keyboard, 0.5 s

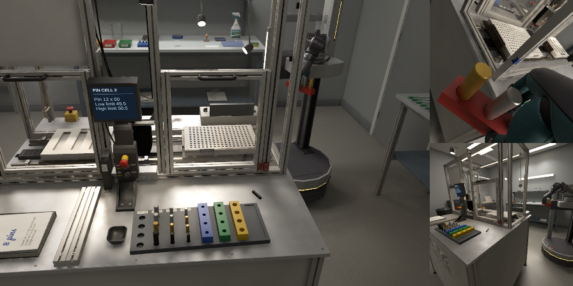R 472 626 1767, 0 100 1, -76 1 -65, 28, tips 15 26 122, 22 69 123, 4 69 123, -14 69 120, -28 73 108. Base. Camera 1718, 1 49 87, 100 -2 0

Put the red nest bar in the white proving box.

> x15 index 0 -1 0 ring 0 1 0 B -93 -14 1.9
